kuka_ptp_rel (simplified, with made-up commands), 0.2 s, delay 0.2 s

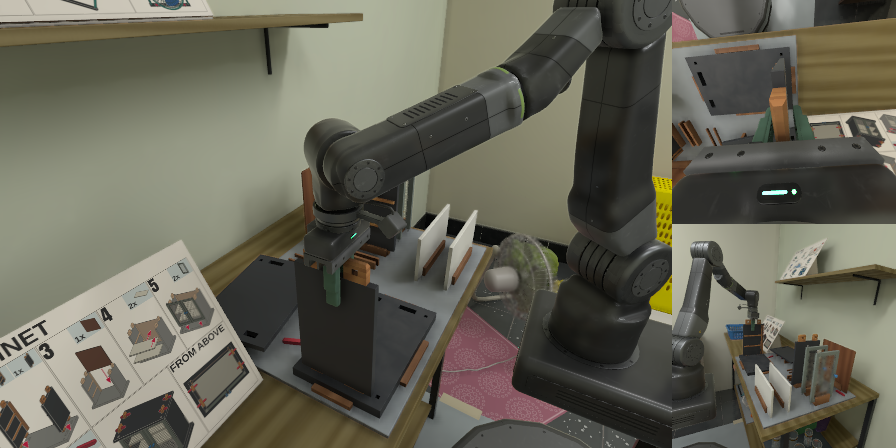R joints -49 30 80 0 71 49, 434 328 227, 0 0 -100, 1 100 0, 26. Torso joints 439. Base. Camera 179 752 614, 46 -75 -48, -86 -51 -2

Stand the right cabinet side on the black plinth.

PTP_REL {A1 0.17, A2 -1.96, A3 -3.97, A4 -0.01, A5 5.95, A6 -0.17}
